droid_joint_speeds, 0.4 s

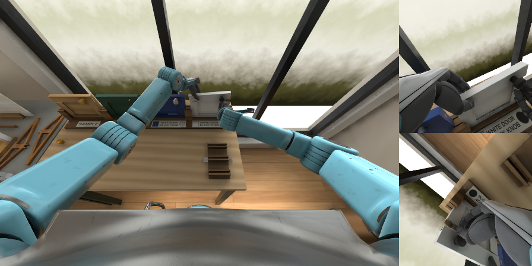R joints 51 25 -73 91 2 -63 -103, 610 -117 162, 100 0 0, 0 8 -100, 0, tips 23 44 120, 23 57 124, 5 58 123. L joints 55 1 -36 58 28 -58 39, 647 8 175, 0 -43 -90, -100 -1 0, 13, tips 14 -33 124, 24 -60 125, 6 -61 125. Torso joints 387. Base. Head 0 56. Camera 114 0 631, 56 0 -83, 0 -100 0

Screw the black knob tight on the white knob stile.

[0.02, -0.03, -0.05, -0.02, -0.03, -0.08, -0.05, 0.73, -0.013, -0.019, -0.001, 0.001, 0.018, 0.001, 0.000, 0.016, 0.000, 0.00, 0.00, 0.00, 0.00, 0.00, 0.00, 0.00, 1.00, 0.000, 0.000, 0.000, 0.000, 0.000, 0.000, 0.000, 0.000, 0.000, 0.000, 0.000, 0.000, 0.000, 0.00, 0.00]
